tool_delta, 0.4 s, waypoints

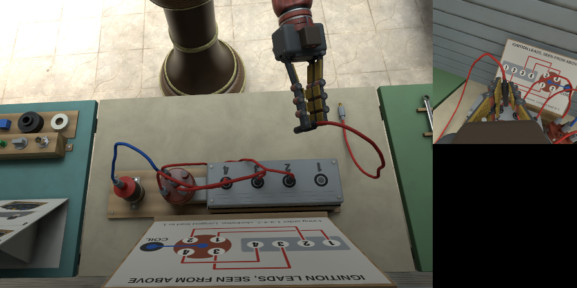R 149 554 251, 13 34 -93, -93 -29 -24, 17. Camera 882, -6 94 34, 100 7 0

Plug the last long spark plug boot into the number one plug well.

R441430565491512523483
